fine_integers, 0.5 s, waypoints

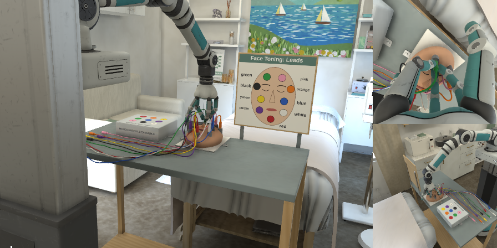R 733 -108 91, 0 0 -100, -27 -96 0, 5, tips 0 -9 145, 89 -29 145, 7 10 146, -6 9 145, -89 -29 145. Base. Camera -589 -612 430, 88 40 -25, 41 -91 3
73295,-10776,9108,-31122,4230,-59,550,0,-912,14491,8925,-2893,14472,699,1043,14613,-619,856,14500,-8944,-2888,14481,0,0,0

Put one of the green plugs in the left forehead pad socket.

72837,-10652,6954,-31130,4228,-28,1592,0,1790,12290,8879,-2867,14490,-905,-1187,12674,976,-1232,12613,-8879,-2844,14536,-16,7,1
